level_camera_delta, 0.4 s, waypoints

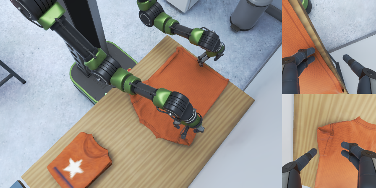R 212 991 210, 7 100 -5, -92 8 38, 59, tips 0 -39 145, 12 37 146, -12 38 146. L 374 1081 595, 0 100 0, 95 0 30, 69, tips 0 44 146, 12 -42 147, -12 -43 147. Base. Camera 1102, 0 94 35, 100 -1 0

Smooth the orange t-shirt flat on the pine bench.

R500500500500500500501t500500500i500500500m500500500 L586496427500502500501t500501500i500499500m500499500 B500500500
